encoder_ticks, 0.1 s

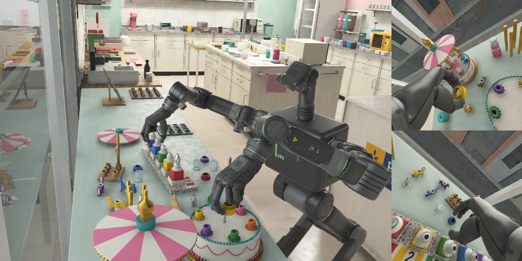R joints 120 72 -91 110 75 -85 54, 493 -368 154, 0 1 -100, 96 -28 -1, 37, tips 14 21 124, 24 73 125, 6 73 125, -10 40 63, -22 40 57. L joints 115 41 -79 72 78 -83 29, 634 263 228, 0 1 -100, -100 4 0, 32, tips 15 -22 125, 23 -69 125, 6 -69 125, -10 -43 56, -22 -42 51. Torso joints 215. Base. Camera 1179 868 724, -55 -76 -35, -82 57 5
3412,2863,1012,3304,2896,1079,2660,37,14,21,124,24,73,125,6,73,125,-10,40,63,-22,40,57,3351,2509,1147,2871,2932,1102,2376,32,15,-22,125,23,-69,125,6,-69,125,-10,-43,56,-22,-42,51,215,0,0,2048

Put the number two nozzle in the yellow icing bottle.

3374,2920,1014,3228,2874,1133,2564,37,15,20,124,24,73,125,6,73,125,-10,40,65,-22,40,58,3351,2509,1147,2870,2932,1102,2376,17,15,-36,122,23,-63,124,6,-62,123,-11,-43,56,-22,-42,51,216,0,0,2048
